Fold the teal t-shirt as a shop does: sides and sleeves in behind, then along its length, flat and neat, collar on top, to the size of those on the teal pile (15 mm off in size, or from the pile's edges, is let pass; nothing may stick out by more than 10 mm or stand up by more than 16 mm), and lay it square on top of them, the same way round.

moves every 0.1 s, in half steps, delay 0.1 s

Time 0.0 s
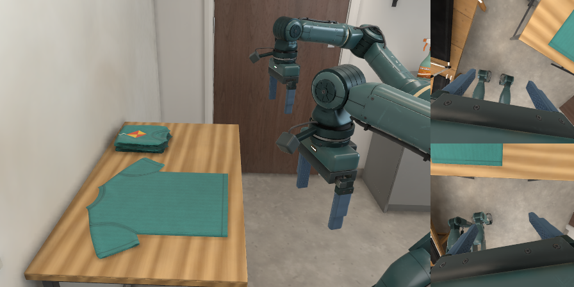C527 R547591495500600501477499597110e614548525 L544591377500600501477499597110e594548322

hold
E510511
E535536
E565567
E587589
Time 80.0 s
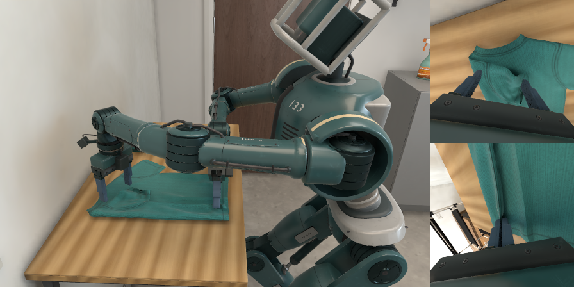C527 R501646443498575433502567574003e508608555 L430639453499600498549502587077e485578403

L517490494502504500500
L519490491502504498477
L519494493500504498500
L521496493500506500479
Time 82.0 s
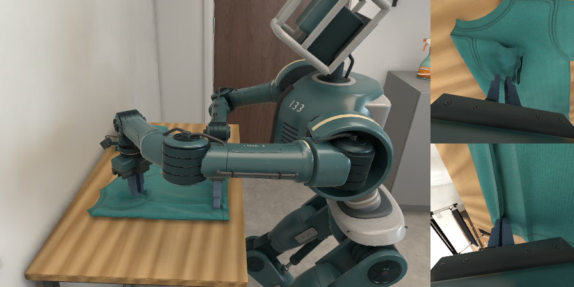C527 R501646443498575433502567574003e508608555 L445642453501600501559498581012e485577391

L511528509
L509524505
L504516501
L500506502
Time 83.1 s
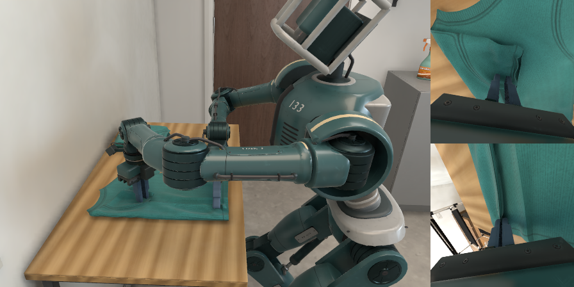C527 R501646443498575433502567574003e508608555 L446647455501600501559498581012e485580392

L500504500
L500504500500500500506
L502504502
L504502503500500500512
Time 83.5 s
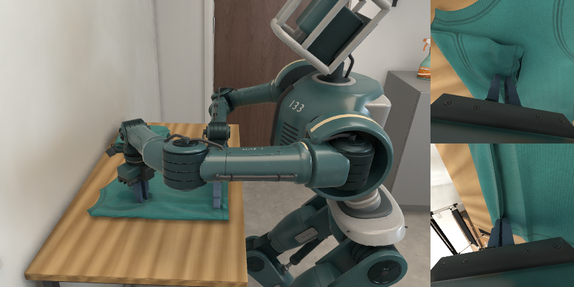C527 R501646443498575433502567574003e508608555 L446648455501600501559498581016e485580392

L505504505
L503504506500500500506
L505502505
L505502505500500500507
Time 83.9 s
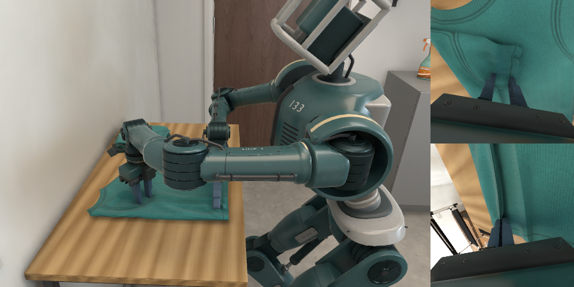C527 R501646443498575433502567574003e508608555 L447648456501600501559498581029e485580393

L505502505
L505502505500500500506
L505502505
L505502505500500500506
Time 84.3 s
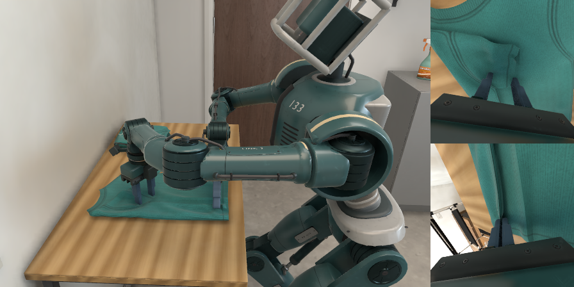C527 R501646443498575433502567574003e508608555 L448648457501600501559498581042e485580393

L505502507
L505502505
hold
L502504502
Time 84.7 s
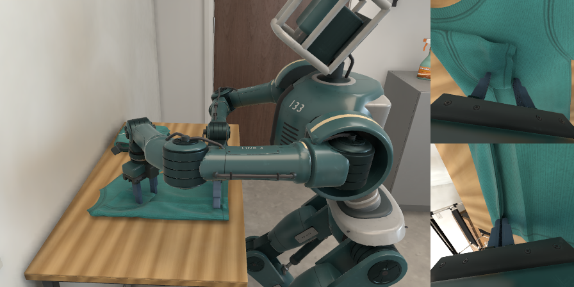C527 R501646443498575433502567574003e508608555 L449648458501600501559499581048e485580394

hold
hold
R499496496500500500510 L500500502
R499492492500500500519 L500496502500498500500
R499492492 L500492502
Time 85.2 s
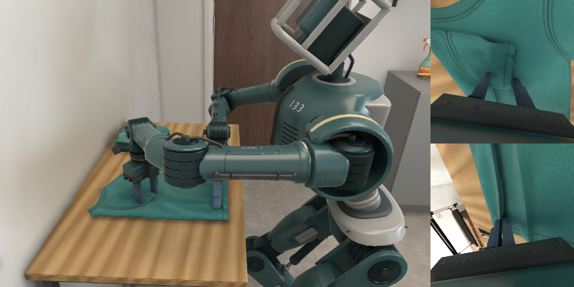C527 R501646442498575433502567575013e507608554 L449648458501600501558499581048e485580394

R499492494500500500511 L500488500
R500496500500502500500 L500482500
R499498508 L500476500
R500500518 L500472500
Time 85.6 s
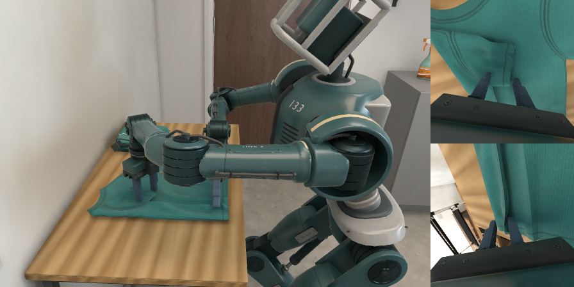C527 R501645442498575433503567574024e507608554 L449644459501600501558499581048e485578394

R501498524 L500470498
R503496526504500501500 L500466498
R502494530508500501500 L500464500
R500488534514500500500 L500468500
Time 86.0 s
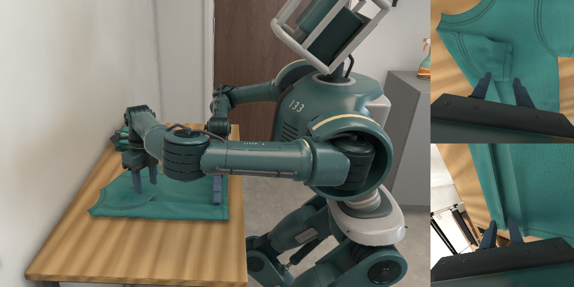C527 R501644448497576435503565576024e509606558 L449637458501600501558499581048e485575393

R503482536522500497500 L498474500
R503474538528500498500 L498480500
R503470540532498498500 L500484500
R503466536534498498500 L500488500
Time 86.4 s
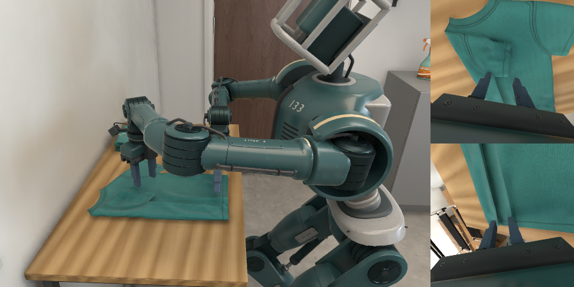C527 R501639456498587450503550587024e506598558 L449633458501600501558499581048e485573393

R502468530532500498500 L500490500
R500480518520500499500
R501492508
R500498502502500500500
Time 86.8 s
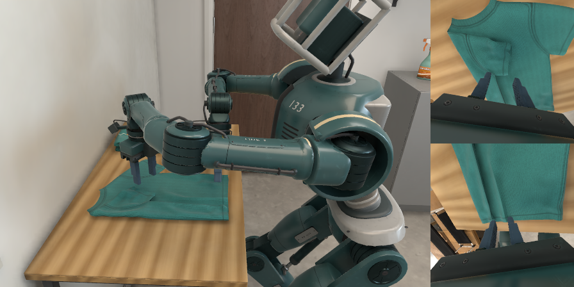C527 R501635460498593464504536593024e502591555 L449631458501600501558499581048e485572393

R500500500
R498500502 L500500498
R495498521504500499500 L505498491498498500500
R491494541508500499500e515482526 L508498485498496500497
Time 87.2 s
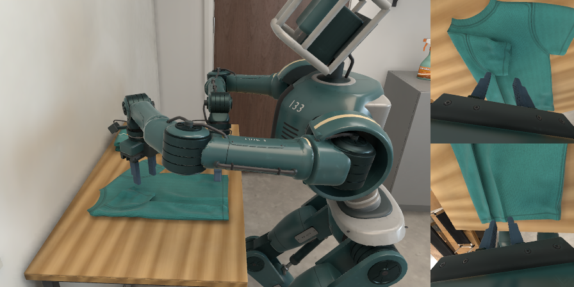C527 R501634462499594465504535594024e503591556 L449631458501600501558499582048e486572392

R487492558510500499500e525476537 L514496480500494500500
R484492567512498498500 L517496478500492500500
R483490571514498500500 L523494477500492502500
R479492575514500500500 L528498480500492500496
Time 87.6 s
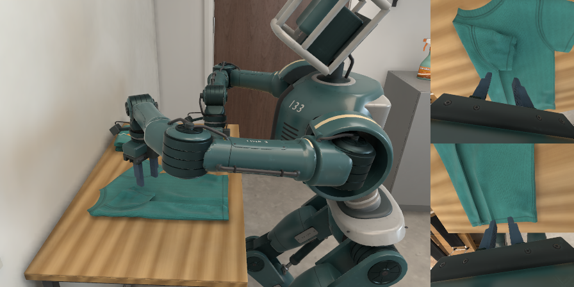C527 R498633475499596474503526596024e509586564 L453631453500600500554500584045e486571386

R479492575516500500500 L532496484500492500500
R478494577516500498500 L537498489498490500500
R473496572516500500500 L540498497498488500500
R465500571514500500500 L545502504500486498495
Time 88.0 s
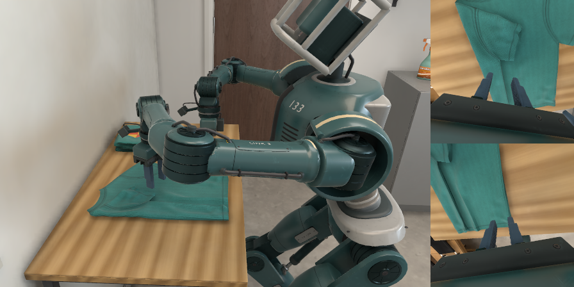C527 R493631491500599484503516599024e516584571 L460630451499600500547501588041e487569382

R448502567514500500500 L560502510500484498500
R431502561512500498500 L572504515500482500497e502486500
R412502556512500498500 L583506520500480500500
R405504547512500500500 L585508519500480500497
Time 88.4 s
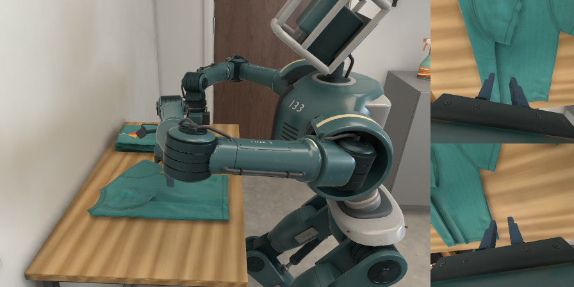C527 R479631504500600493504507600024e517583573 L475631454499600500535500594033e488567381

R406506536512500500500e466492470 L583510518500480498500
R411506528510500501500e466490468 L577510520500480498500
R421508516 L567512536500482500500
R429514509 L557514553500484500496
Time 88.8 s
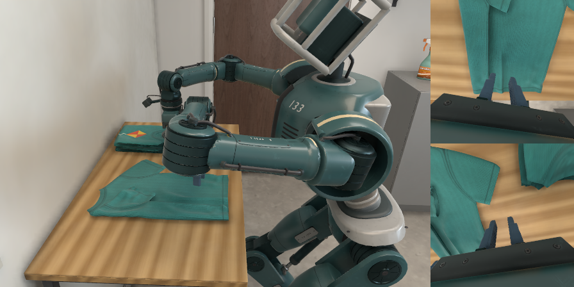C527 R460633510501600500503500600024e511582566 L491633460499600500522501598030e487567386

R434518504 L545516569500486500500
R438520502 L539516580500486498500
R450520500 L530516577502486498500e501504583
R458520499 L523518568502486500500e503506568
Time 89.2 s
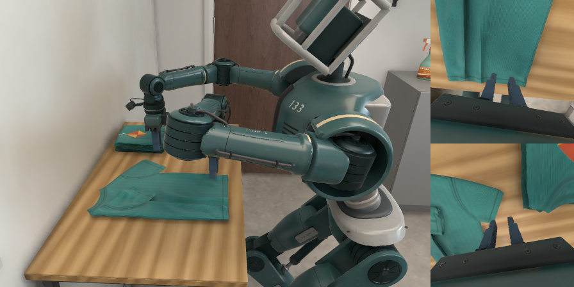C527 R448637511501600500503500600024e505584560 L499637475500600499512501599026e486568403

R467518498 L514518549500490502500e505508552
R476518499 L513518535500494500500
R484518500 L509516523502496500500
R488516500 L506514517502496500500
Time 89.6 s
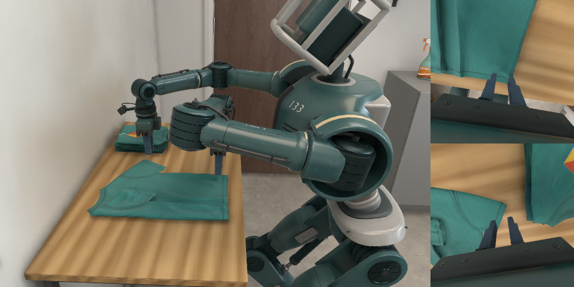C527 R442641511501600500503500600024e503585556 L502640483500600499506501600026e487570412

R492514499 L504514512500496500500
R494512499 L501514508
L501508504
R498502500
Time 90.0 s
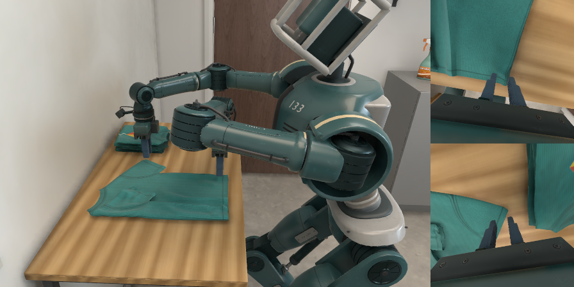C527 R441643511501600500503500600024e502587555 L502643485500600499504501600026e487571414

hold
R500500500
R500500500500500500503 L500500500
R496504501 L502504504500498500500
R492508501 L505506507502498500500
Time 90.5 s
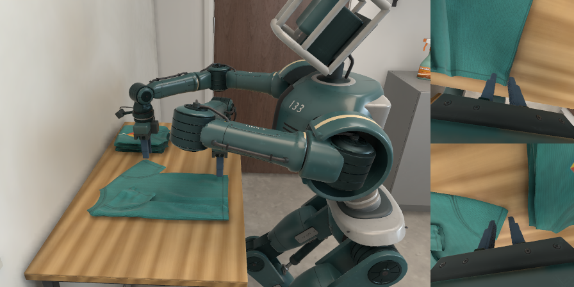C527 R441643511500600500503500600027e502587555 L502643485500600499504501600026e487572415

R492514501500500502500 L507510507
R492516501 L507512505
R494516501 L504514503
R494516501 L502516502
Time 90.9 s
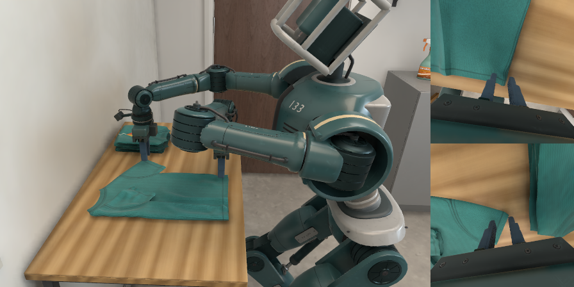C527 R439646511500600500503500600027e501588554 L504645487500600500503500600026e487573416

R496516501 L502514500
R498514500 L502512500
hold
hold
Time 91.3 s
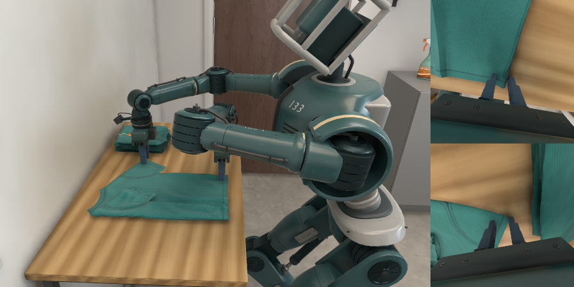C527 R438649511500600500503500600027e501589553 L504648487500600500503500600026e487574416

L500500502
hold
hold
R500502502 L500502500
R500506502 L500504498
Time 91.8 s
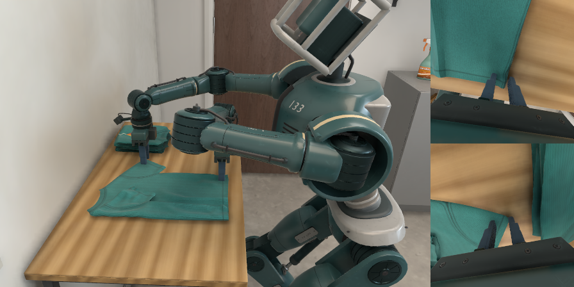C527 R438649511500600500503500600027e501589554 L504648487500600500503500600026e487574416

R500508500 L500506500
R500506500 L500506500
R500506500 L500506500
R500506500 L500506500
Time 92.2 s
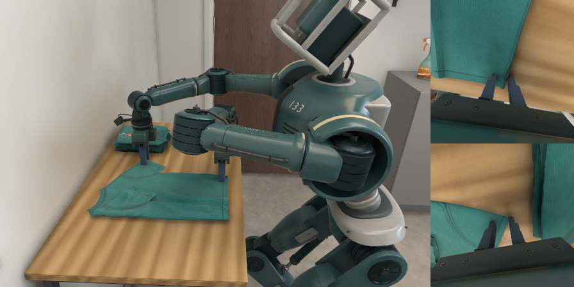C527 R438650511499600500503500600027e501590554 L504649487500600500503500600026e487575417

hold
R500506500 L500506500
hold
R500506500500500500497
R500506498
R499506496500500500495 L500504500500498500495
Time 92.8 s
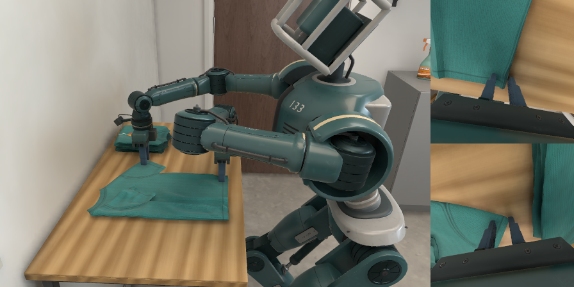C527 R438650511499600500503500600024e501590554 L504649487500600500503500600026e487575417

L500504498
R501506496500500498496 L499506496502500500493
R501506494 L499504496
R499506494500500500496 L499504496500500500497
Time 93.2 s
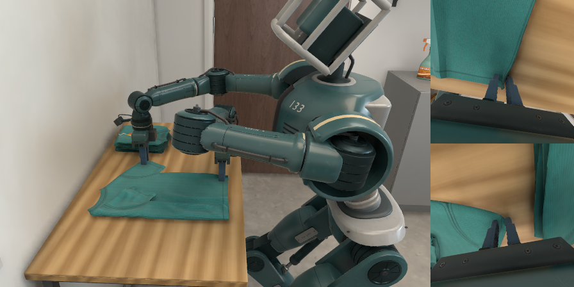C527 R438650510499600500503500600016e501590553 L504649486500600501503499600015e487575416

R499506494500500500500 L499506496
R501508494500500500494 L499506494500500500494
R501506492500500498494 L499506492500500500494
R501506492 L499506492
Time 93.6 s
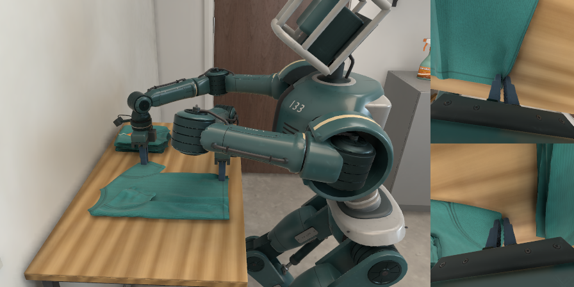C527 R438650509499600500503500600003e501590552 L504649485499600500503500600003e487575415

hold
hold
R500508498500500500495
hold
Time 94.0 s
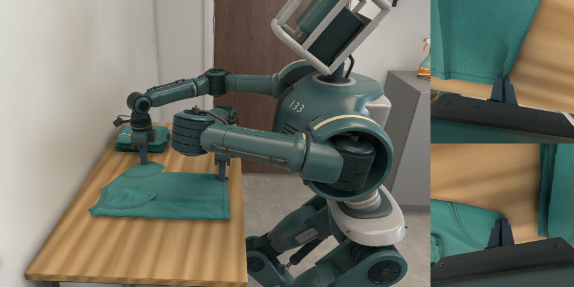C527 R438650508500600500503500600002e500590552 L504649485499600501502499600003e487574415

R500506498
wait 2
R502494498 L499498496500502498500
R501480496 L499494496
R499468494500500502500 L498490496
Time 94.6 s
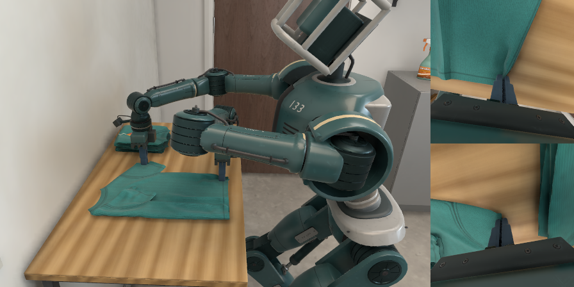C527 R438649508500600500503500600002e500590552 L504648485500600501503499600003e487574414

R499462492501498504500 L499486496502500500500
R498462488501498504500 L499486496504500499500
R500460484501500504500 L499486494506500499500
R499460476502500504500 L499486492506500499500
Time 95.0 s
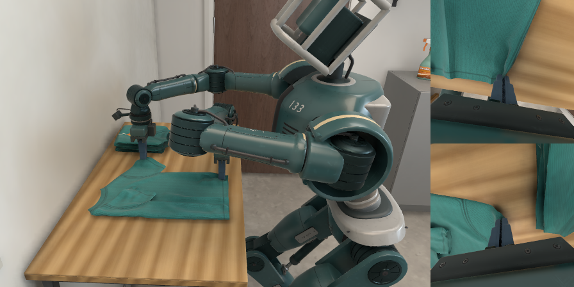C527 R438641506497600500503500600002e500586552 L504646484501600503503497600003e486573411

R498460472503500506500 L501486490508500499500
R497458464503500506500 L500486488508500499500
R499460460502500504500 L498488486510500501500
R498462450502500504500e484476470 L498488484510500501500
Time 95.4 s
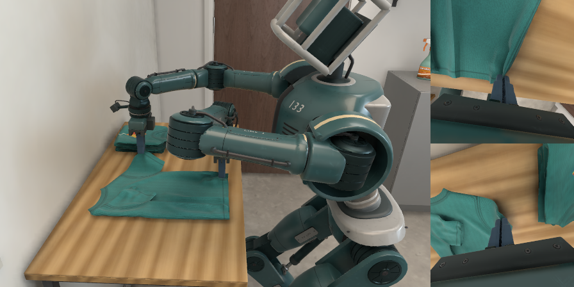C527 R438633500493600502503498600002e498583548 L504643482501600508503492600003e486572405

R499468446503500506500e483476466 L500488482512500498500
R498472440503500506500 L499490480514500498500
R498476436505500505500 L499494476514500498500
R497480432505500505500 L499492476514500498500
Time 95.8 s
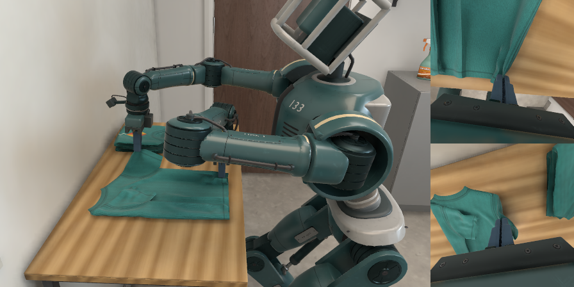C527 R438626488490599504503496600002e494578540 L503641478501598517503483598003e485572395

R497488430505500505500 L499494476514500498500
R497498430505502505500 L499496476516500500500
R497504428505502505500 L499500476518500500500
R497510432507500505500 L499502476518500500500
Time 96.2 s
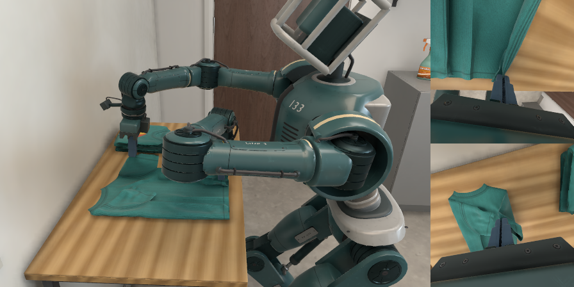C527 R437624473486599508504493600002e491577527 L503639472501596528503472596003e486574383

R496516434507500507500e492494437 L499504476518500498500
R496522438507502507500 L501504478518500498500
R497524444507502505500 L499506480518500500500
R500530450507500505500 L500508484518500500500
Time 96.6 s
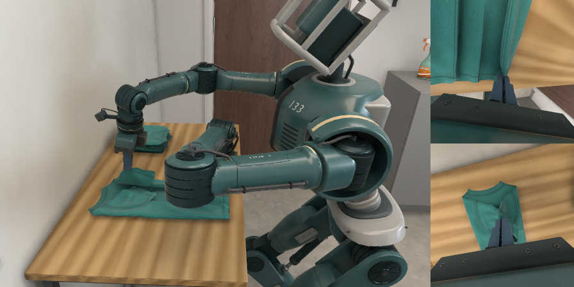C527 R436627460481597513506488599002e489577514 L503640468502591541503459591003e490579371

R498534454507500505500 L500508486518500500495
R499536462507502505500 L500510488518500498500
R498536468507502505500 L498510488518500498500
R499536476507502505500 L501510490518500500500e523518459
